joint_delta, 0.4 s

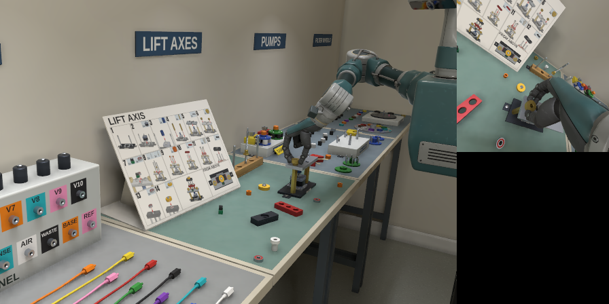R joints 102 35 -106 133 -123 89 -70, 433 -36 117, -1 -1 -100, 99 -16 -1, 17, tips 15 31 124, 24 63 125, 6 63 125, -10 42 56, -22 42 51. Torso joints 692. Base. Camera -11 1234 504, 45 -85 -27, -87 -48 5

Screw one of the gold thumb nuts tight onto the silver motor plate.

R500500500501500500499508t500495500i500504500m500504500r500500500l500499501 B500500500
